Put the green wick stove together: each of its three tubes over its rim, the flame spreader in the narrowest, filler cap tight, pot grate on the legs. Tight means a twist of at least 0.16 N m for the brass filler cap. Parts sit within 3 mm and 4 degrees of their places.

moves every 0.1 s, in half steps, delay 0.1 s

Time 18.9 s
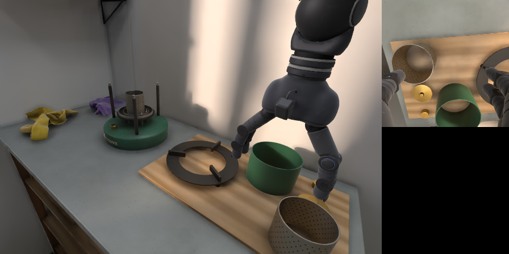C527 R549559323499600501430499571140t500417677i515580678m485580678e570452215

R553528443e518542442
R535524460e514532463
R516514480
hold
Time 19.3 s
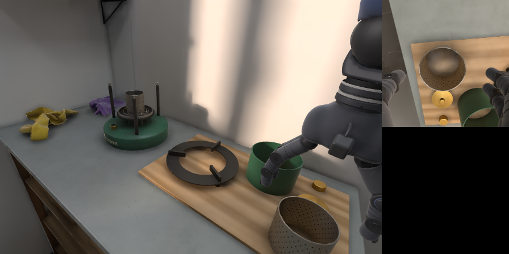C527 R559565312499600500430499571140t500417677i515580678m485580678e573458206

hold
hold
R497498499
hold
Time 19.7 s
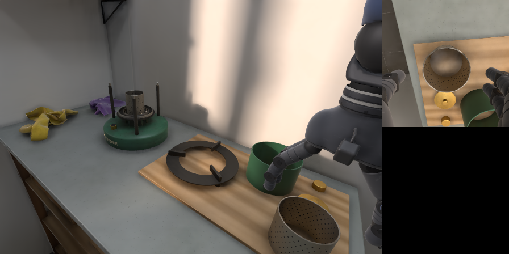C527 R559565312500600500430500571140t500417677i515580678m485580678e573458206

R497506499t500506500i500496500m500496500
R496522500
R496540502m500496500
R496552502t500502500i500497500m500497500e515526510
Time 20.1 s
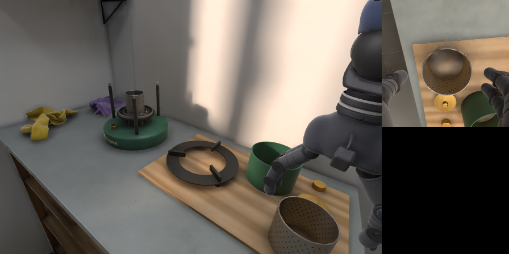C527 R559570312500600500430500571130t500423677i515576679m485576678e574460207

R496550500t500498500i500501500m500499500e512522509
R497538499t500502501i500497501m500497501
R496520500t500499500i500500499m500499500
R497508499t500505501i500496501m500496501
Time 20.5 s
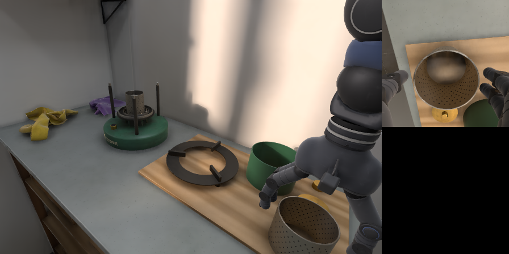C527 R559579312500600500430500571128t500424677i515575679m485574679e576463209

R497498499t500501499i500500499m500500499
Rt500504500i500499500m500498500
Rt500501499i500499499m500499499
Rt500509500i500490500m500491500
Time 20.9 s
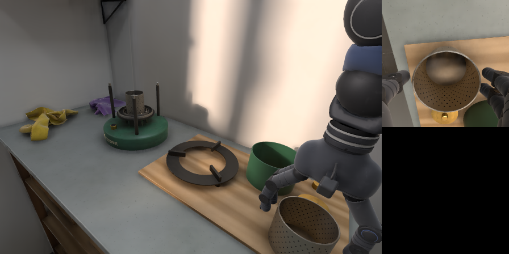C527 R559579312500600500430500571123t500427677i515573678m485572678e576464209

Rt500510500i500489500m500489500
Rt500509500i500489500m500489500
Rt500506500i500490500m500490500
Rt500504500i500496500m500496500
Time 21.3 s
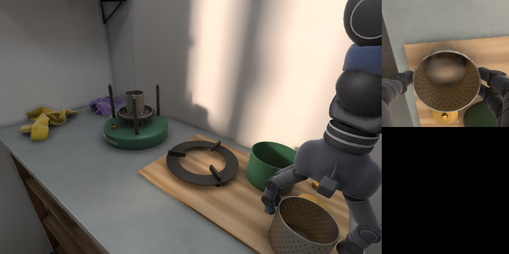C527 R559579312500600500430500571101t500437677i515561678m485560678e576464209

Rt500505500i500495500m500502500
Rt500498500i500498500m500498500
Rt500502501i500494500m500493500
Rt500507501i500491500m500489500
